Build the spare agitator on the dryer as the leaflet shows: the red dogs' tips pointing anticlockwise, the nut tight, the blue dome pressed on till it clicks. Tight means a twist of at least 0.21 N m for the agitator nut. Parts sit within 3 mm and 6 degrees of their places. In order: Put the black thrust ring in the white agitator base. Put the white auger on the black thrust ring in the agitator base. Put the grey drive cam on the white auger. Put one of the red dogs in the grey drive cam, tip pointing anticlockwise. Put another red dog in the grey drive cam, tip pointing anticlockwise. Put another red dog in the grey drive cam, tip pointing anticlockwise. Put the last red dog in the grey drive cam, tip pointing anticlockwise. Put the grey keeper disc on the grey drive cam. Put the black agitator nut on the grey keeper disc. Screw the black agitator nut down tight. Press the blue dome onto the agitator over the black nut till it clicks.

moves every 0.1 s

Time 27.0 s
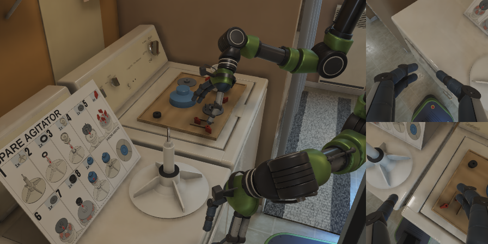C534 R518656503453588489476499597117t500432645i512567647m488566647e623626531 L516660376454587481462500592036t500527646i512474647m488474647e612628426

R519497565501514497500
R519498564501514497500
R519498564501515497500
R519498564501515498500
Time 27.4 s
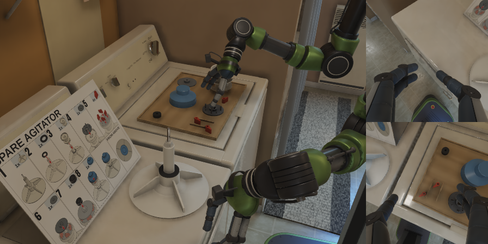C534 R524656525455589497492500600117t500432645i512567647m488566647e631628534 L516660376454587481462500592036t500527646i512474647m488474647e612628426

R519498564501514499500
R518498564501514499500
R519498564501514500500
R519497564501515500500
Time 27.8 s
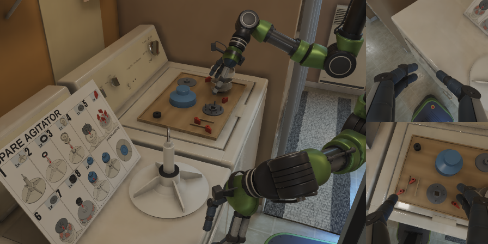C534 R531655548456589505509499600117t500432645i512567647m488566647e636628535 L516660376454587481462500592036t500527646i512474647m488474647e612628426

R519497564501514500500
R518497564501514501500
R519497564501514501500
R519496563501514502500
